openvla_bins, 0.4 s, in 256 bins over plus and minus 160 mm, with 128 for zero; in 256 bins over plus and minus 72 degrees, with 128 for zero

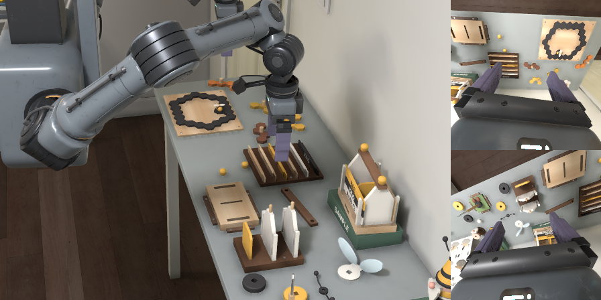R 113 -16 1619, -2 84 54, -9 -53 84, 94. L -1 -286 2017, -2 84 54, -9 -54 84, 94. Base. Camera 1165, 2 -85 -53

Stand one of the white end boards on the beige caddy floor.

128 128 128 128 128 128 255 128 128 128 128 128 128 255 192 178 120
